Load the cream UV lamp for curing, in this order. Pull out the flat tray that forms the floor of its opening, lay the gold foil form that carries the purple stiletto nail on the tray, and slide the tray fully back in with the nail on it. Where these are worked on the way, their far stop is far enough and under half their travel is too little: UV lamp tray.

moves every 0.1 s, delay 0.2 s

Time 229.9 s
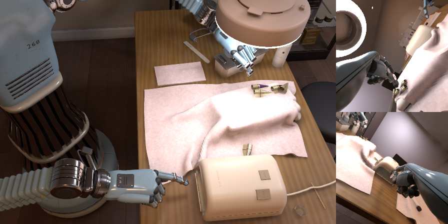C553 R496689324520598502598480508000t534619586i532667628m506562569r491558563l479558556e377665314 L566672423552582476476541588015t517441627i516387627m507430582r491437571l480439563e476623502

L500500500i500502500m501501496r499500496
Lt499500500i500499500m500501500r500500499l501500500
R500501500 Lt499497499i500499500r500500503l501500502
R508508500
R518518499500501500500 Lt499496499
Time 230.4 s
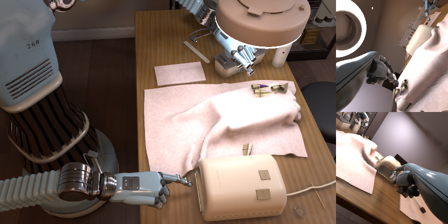C553 R497691324521598502598479508000t534619586i532667628m506562569r491558563l479558556e378666315 L566672423553582476476541588012t517438628i516388627m507431581r491437569l479439561e476623502

R522521499 Lt499499500i500502500r500500499
R521517500 Lt499498500i500499500r500499500
R516513501 Li500499500r500500501
R511509501 Li500499500r500500501
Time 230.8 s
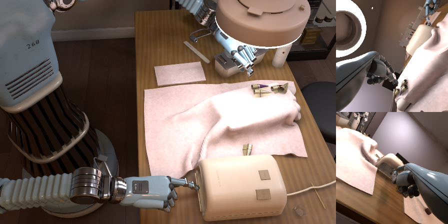C553 R505698324520598502598480507000t534619586i532667628m506562569r491558563l479558556e386666318 L566672423553582476476541588010t517436627i516389627m507431581r491437571l479439563e476623502

R505506501
R501504500
R495503499
R488502499
